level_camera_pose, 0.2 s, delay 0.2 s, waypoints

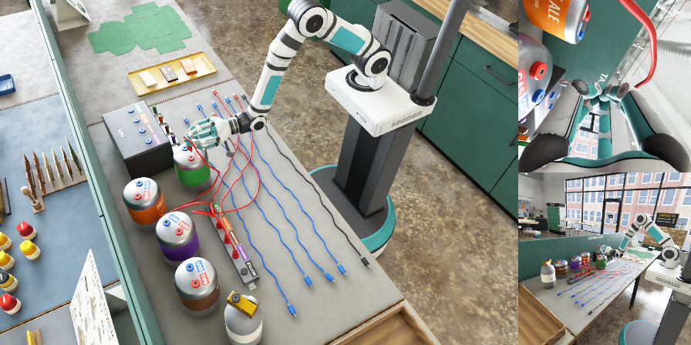R -248 1016 974, -91 0 -41, -19 -88 43, 6, tips 0 -13 146, 1 -1 139, 8 7 146, -6 8 145, -13 -2 146. Base. Camera 1285, 0 78 63, 100 0 0
R438754493409500459481412543006t500500500i500500500m500500500r500500500l500500500 B500500500

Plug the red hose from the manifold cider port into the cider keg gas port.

R437759493409500459481412543000t500510494i502501501m492493494r506493495l514502492 B500500499
